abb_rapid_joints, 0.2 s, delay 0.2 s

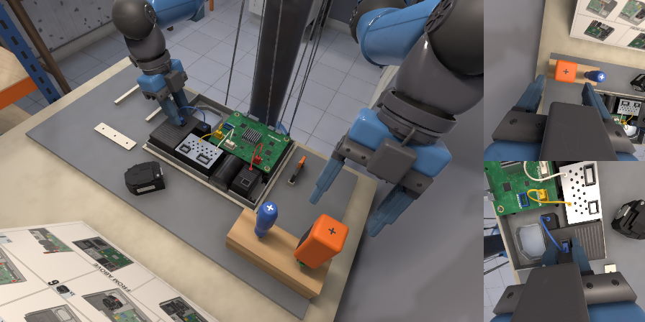R joints -5 10 95 20 -100 -71, 509 -105 97, 6 34 -94, 98 -18 0, 28. L joints 7 35 86 7 -98 -15, 697 263 261, 40 -7 -91, -18 -98 0, 70. Torso joints 804. Camera 888 158 564, -55 -13 -82, -35 93 9
T_ROB_R: MoveAbsJ [-4.9,10.4,95.1,19.7,-99.6,-70.5], vmax, fine, tool0;
T_ROB_R: g_MoveTo 27.9;
T_ROB_L: MoveAbsJ [6.9,35.3,85.7,7.1,-97.9,-15.0], vmax, fine, tool0;
T_ROB_L: g_MoveTo 70.2;
Set_torso [803.7];

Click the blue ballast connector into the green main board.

T_ROB_R: MoveAbsJ [-4.8,10.5,94.7,19.7,-99.3,-70.7], vmax, fine, tool0;
T_ROB_R: g_MoveTo 0.0;
